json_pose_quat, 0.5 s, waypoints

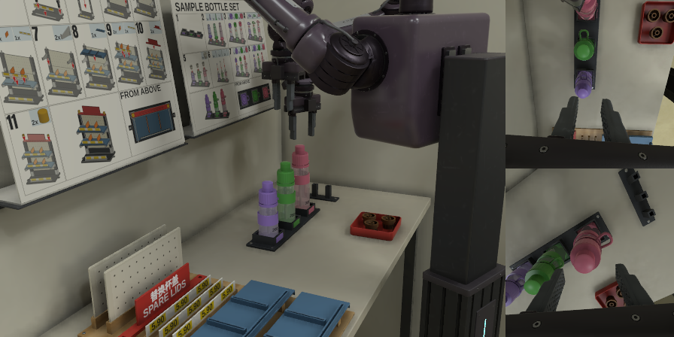R 506 -89 269, 1 1 -100, -4 -100 -1, 64. L 427 58 385, 0 1 -100, -94 -35 0, 28. Base. Camera -659 1030 632, 75 -59 -28, -63 -78 -3
{"right": {"position": [0.506, -0.089, 0.269], "rotation": [0.004, -1.000, 0.022, -0.004], "gripper": 0.064}, "left": {"position": [0.427, 0.058, 0.385], "rotation": [0.004, -0.823, 0.568, 0.003], "gripper": 0.028}, "base": [0.000, 0.000, 0.000]}

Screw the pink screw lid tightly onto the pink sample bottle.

{"right": {"position": [0.455, -0.087, 0.323], "rotation": [0.003, -0.997, -0.079, -0.003]}}
